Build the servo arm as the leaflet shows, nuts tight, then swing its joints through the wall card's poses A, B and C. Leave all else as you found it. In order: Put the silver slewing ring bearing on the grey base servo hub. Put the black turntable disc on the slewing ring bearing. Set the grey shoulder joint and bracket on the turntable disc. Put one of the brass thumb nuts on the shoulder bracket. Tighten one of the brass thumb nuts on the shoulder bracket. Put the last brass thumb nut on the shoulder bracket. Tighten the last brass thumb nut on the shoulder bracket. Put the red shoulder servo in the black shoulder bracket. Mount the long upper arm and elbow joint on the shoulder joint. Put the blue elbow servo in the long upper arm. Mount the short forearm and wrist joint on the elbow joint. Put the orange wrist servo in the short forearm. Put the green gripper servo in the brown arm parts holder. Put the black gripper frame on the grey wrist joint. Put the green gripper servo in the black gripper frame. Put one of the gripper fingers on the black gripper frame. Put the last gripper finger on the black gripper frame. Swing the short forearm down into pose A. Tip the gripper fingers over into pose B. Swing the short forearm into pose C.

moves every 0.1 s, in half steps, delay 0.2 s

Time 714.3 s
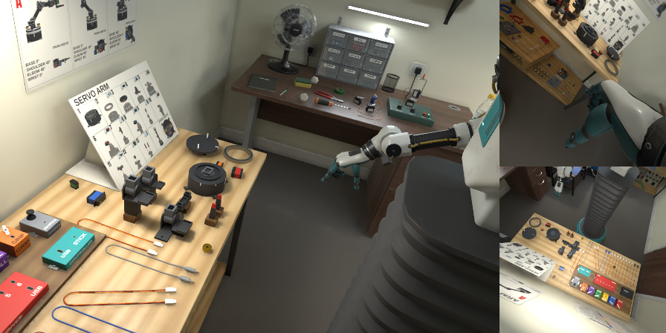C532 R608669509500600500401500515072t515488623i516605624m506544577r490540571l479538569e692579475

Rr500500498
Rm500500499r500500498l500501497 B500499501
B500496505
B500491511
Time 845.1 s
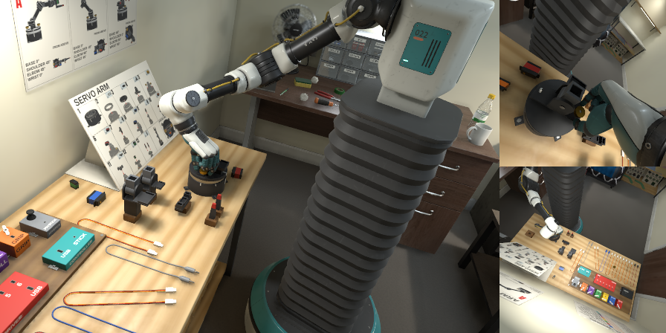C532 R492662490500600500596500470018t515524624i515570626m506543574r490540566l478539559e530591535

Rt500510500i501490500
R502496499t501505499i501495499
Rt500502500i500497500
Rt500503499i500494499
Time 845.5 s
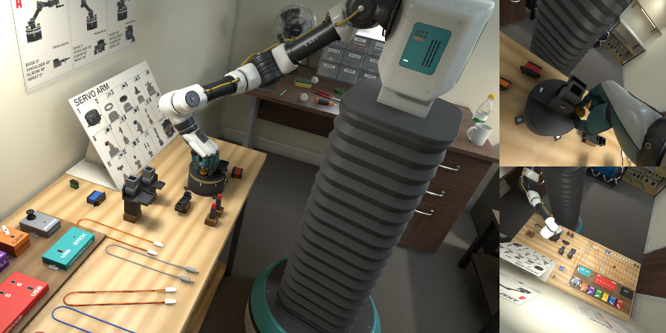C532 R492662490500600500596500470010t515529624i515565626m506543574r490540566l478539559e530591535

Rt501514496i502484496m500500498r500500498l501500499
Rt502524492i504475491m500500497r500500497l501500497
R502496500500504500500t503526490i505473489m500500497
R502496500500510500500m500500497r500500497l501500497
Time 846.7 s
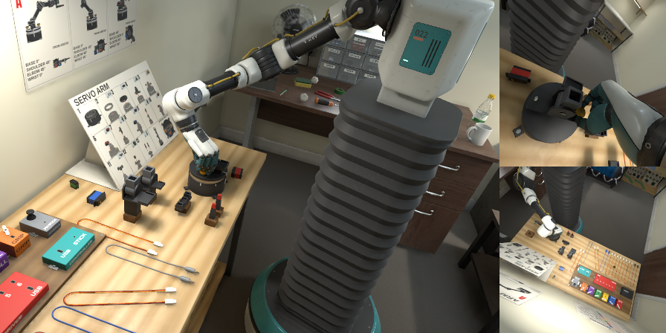C532 R492662490500600500585500447007t511531624i516563625m507544565r491541557l479540552e529588543

R500496498500520500500t509526491m500501498r499501499l500501499
R500496498500522502500
R500496498500520500500
R500496498500514500500t512526490r500502499l500501499
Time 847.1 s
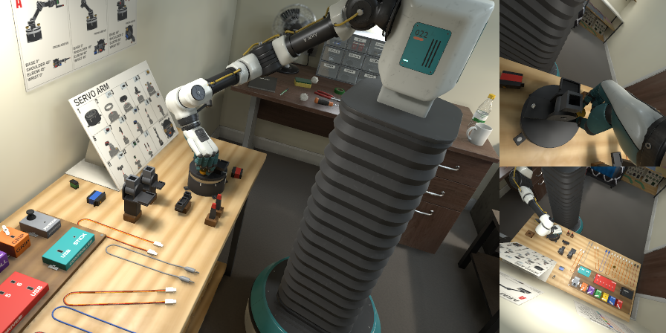C532 R492662490500600500577500436008t510531624i516562625m507545563r490542557l479541551e529585547

R499496498500510500500
R499496498500508502500
R500496498500508502500
R500496498500508502500t513526490i503475489
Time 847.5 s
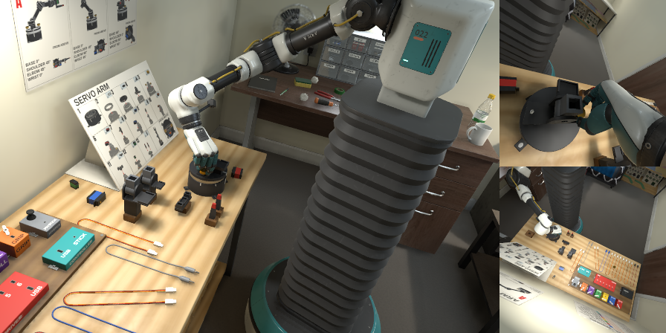C532 R492662490501600500573500432008t510531624i517562625m507545563r490543556l478542550e529584549

R500496498500508500500
R500496498500508500500t514527490i501475489
R503496503500506500500i497474488
R505496503500506500500
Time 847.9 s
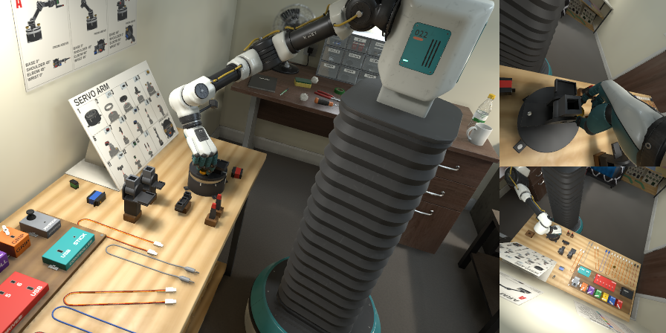C532 R491662489500600500569500428007t512531624i520562626m507545563r490543556l478542550e529583550

R502496500500508500500t513527489i503476489
R500496498500508500500t514528489i504477491
R502498499500498500500
hold
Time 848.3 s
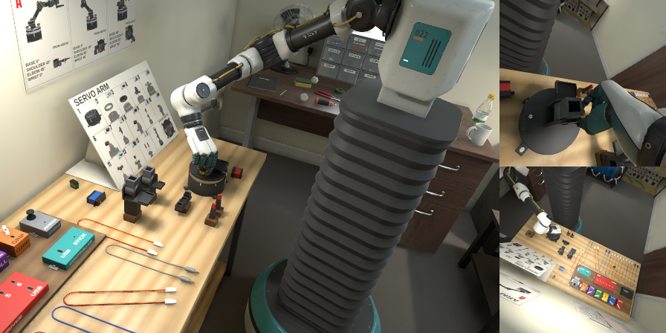C532 R492662490500600499567499425008t512530624i515562625m507545563r490543556l478542550e529582552

hold
R502496499
hold
Rt510519494i502484495
Rt502504499i500496499
Rt500498500i500501500
Rt501497500i500504500
Rt502494500i500507500m500500501r500499501l500500501
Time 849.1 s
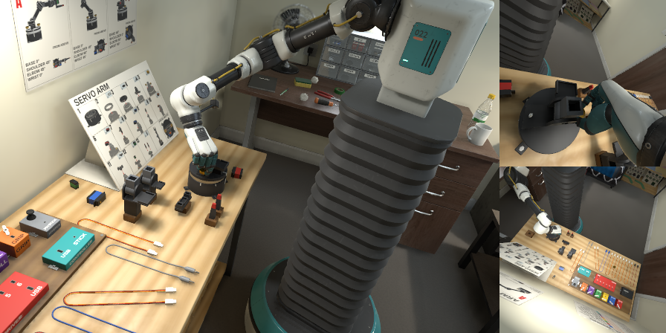C532 R492662490500600499569499427010t511529624i515563626m507545563r490543556l478542550e529582551

Rt503491500i500511500m500499505r500498504l501497503
Rt502493500i500507500m500500506r500499503l500499504
Rt502497500i500503500m499500506r500499506l501498504
Rt501501500m499500506l500500505
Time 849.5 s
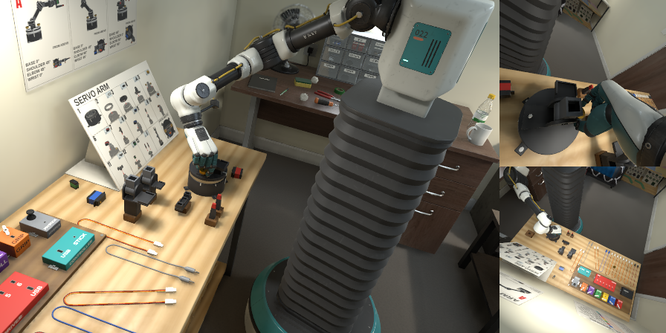C532 R492662489500600499568499427024t514520624i515573626m507544567r490542559l478540553e529582551

Rm500499505r500500502
Rm500500502r500500502
Rm500500502r500500502l501500502
hold
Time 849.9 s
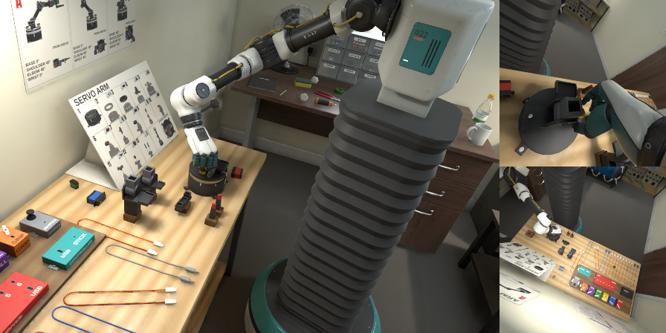C532 R492662490500600499568499427023t515521624i515573626m506544573r490541563l478539558e529582551

Rr500500502
Rr500499501
Rr500499501
R500482500
R500462498
R499452494500506500500
R497456485500516500500
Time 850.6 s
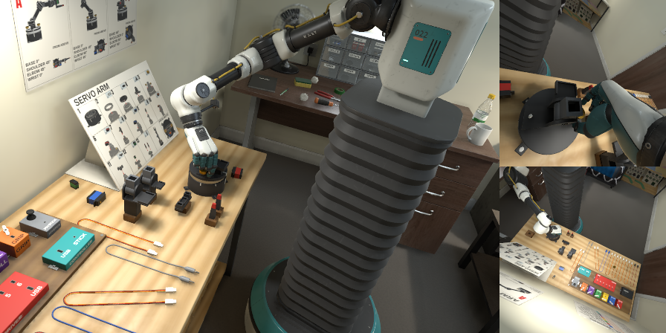C532 R492659490500600499568499427023t515521624i515573626m506543574r490540566l479539559e528580553

R495476476500524500500
R491498467500530500500
R489516460500536500500
R486522454500538500500
